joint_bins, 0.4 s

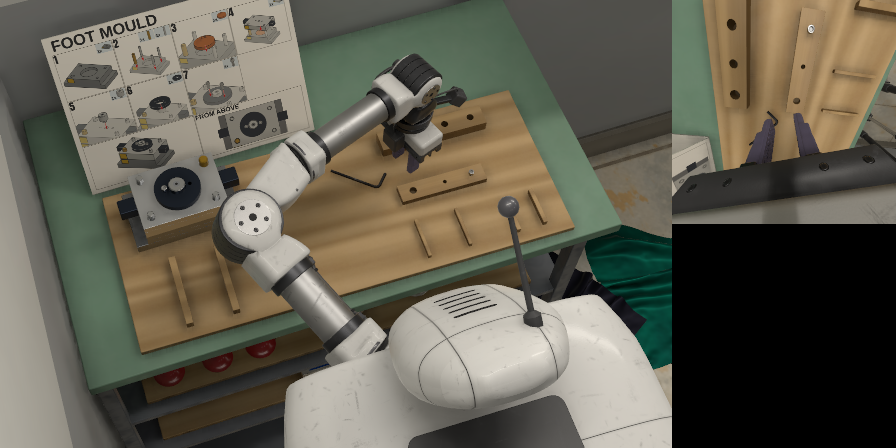R joints -36 107 90 102 73 87 3, 718 -142 103, 0 0 -100, -93 -36 0, 28. Torso joints 551. Base. Camera -196 278 1684, 46 -15 -88, -30 -95 1

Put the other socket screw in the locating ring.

176 126 140 111 130 121 84 64 128 128 128 128
